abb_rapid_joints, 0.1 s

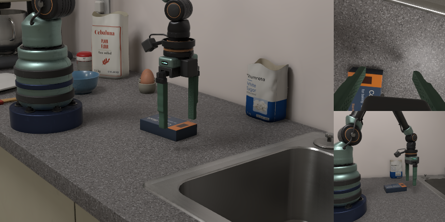R joints 27 22 122 36 18, 317 -164 63, 1 0 -100, -72 -70 0, 80. Camera 265 -1288 414, 2 96 -29, 100 -2 0
MoveAbsJ [27.4,21.9,122.1,35.7,18.3], vmax, fine, tool0;
g_MoveTo 80.0;

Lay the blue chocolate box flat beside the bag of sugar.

MoveAbsJ [27.4,21.9,121.9,35.9,18.4], vmax, fine, tool0;
